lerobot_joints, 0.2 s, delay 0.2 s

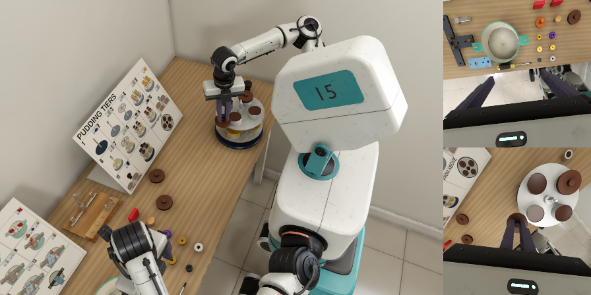R joints 124 51 -110 109 -68 89 -69, 418 -233 184, 1 1 -100, -83 -56 -1, 14. L joints 130 75 -98 111 112 -115 39, 346 379 261, 0 0 -100, 0 -100 0, 128. Torso joints 301. Base. Camera 110 541 1123, 22 -55 -80, -92 -38 1
{"right_j1.pos": 123.8, "right_j2.pos": 50.8, "right_j3.pos": -110.0, "right_j4.pos": 109.4, "right_j5.pos": -68.2, "right_j6.pos": 89.3, "right_j7.pos": -69.4, "right_grip.pos": 11, "left_j1.pos": 129.9, "left_j2.pos": 75.3, "left_j3.pos": -97.6, "left_j4.pos": 110.5, "left_j5.pos": 111.7, "left_j6.pos": -115.1, "left_j7.pos": 39.5, "left_grip.pos": 100, "t1.pos": 300.7, "forward.pos": 0.0, "left.pos": 0.0, "turn_left.pos": 0.0}

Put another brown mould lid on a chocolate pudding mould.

{"right_j1.pos": 125.5, "right_j2.pos": 61.3, "right_j3.pos": -110.2, "right_j4.pos": 114.5, "right_j5.pos": -70.2, "right_j6.pos": 93.7, "right_j7.pos": -73.3, "right_grip.pos": 0, "left_j1.pos": 129.9, "left_j2.pos": 75.3, "left_j3.pos": -97.6, "left_j4.pos": 110.5, "left_j5.pos": 111.6, "left_j6.pos": -115.1, "left_j7.pos": 39.4, "left_grip.pos": 100, "t1.pos": 300.7, "forward.pos": -0.1, "left.pos": 0.0, "turn_left.pos": 0.0}
